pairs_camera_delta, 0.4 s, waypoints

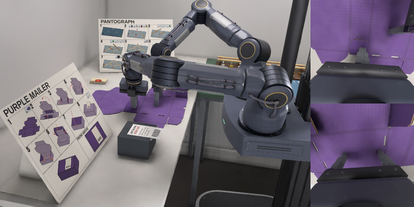R 14 -20 1620, -5 91 42, 18 -41 90, 96. L -90 5 1518, -2 77 64, 98 14 -13, 0. Base. Camera 677, 4 -91 -42

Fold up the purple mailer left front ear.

R: position x=+1 y=+10 z=+4 rotation rx=-0.2 ry=+0.0 rz=-0.2 | L: position x=+60 y=+11 z=-43 rotation rx=-8.8 ry=+0.5 rz=+1.5 grip=+1 | base forward=+0 left=+0 turn_left=+0.0
